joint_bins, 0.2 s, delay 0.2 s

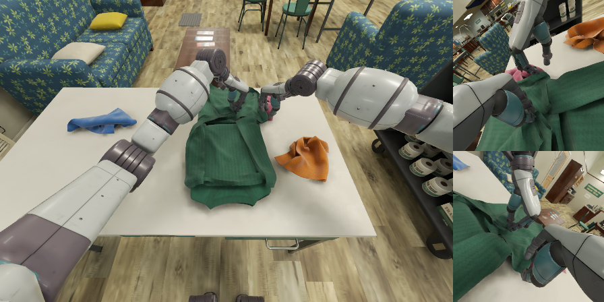R joints 89 49 -78 97 60 -49 23, 792 -181 870, 1 1 -100, 87 49 1, 24, tips 21 35 153, 30 79 155, 6 81 154. L joints 74 10 -40 70 53 -78 -31, 838 -43 852, -4 8 -100, -42 90 9, 0, tips 22 -48 154, 31 -66 156, 6 -60 154. Torso joints 471. Base. Head 0 55. Camera 193 0 1421, 57 0 -82, 0 -100 0

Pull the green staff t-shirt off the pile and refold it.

128 128 128 128 127 128 129 31 128 130 127 128 127 127 128 127 128 128 128 128 128 128 128 128 0 128 128 128 128 128 128 128 128 128 128 128 128 128 128 128
